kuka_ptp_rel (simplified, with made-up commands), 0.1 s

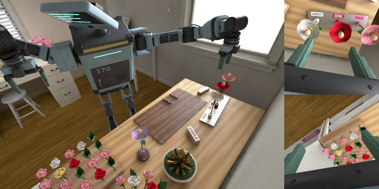R joints 25 122 17 119 129 -93 33, 319 -382 432, 0 0 -100, 0 100 0, 110. L joints 118 65 -75 66 84 -112 20, 493 568 365, 1 0 -100, -34 94 0, 70. Torso joints 464. Base. Camera 1011 -84 780, -74 23 -63, 37 93 -9

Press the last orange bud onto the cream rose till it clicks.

R: PTP_REL {A1 0.15, A2 -0.04, A3 -0.03, A4 0.09, A5 0.01, A6 -0.05, A7 0.06}
L: PTP_REL {A1 0.34, A2 0.36, A3 0.20, A4 0.03, A5 -0.15, A6 -0.49, A7 -0.38}
